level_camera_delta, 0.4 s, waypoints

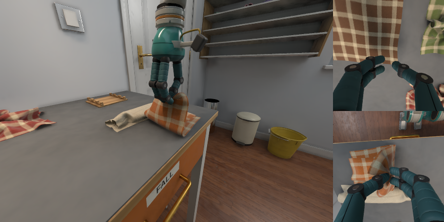R 7 82 295, 0 100 1, -62 0 -79, 0, tips 0 -6 142, 12 9 145, -12 9 145. L -445 77 8, 0 100 1, -79 -1 62, 14, tips 0 16 145, 12 -15 146, -12 -15 147. Base. Head -52 22. Camera 349, 0 38 93, 100 0 0

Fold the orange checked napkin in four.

R516499523501497500500t500517491i500485493m500486493 L500500500500500500501t500500500i500500500m500500500 B500500500
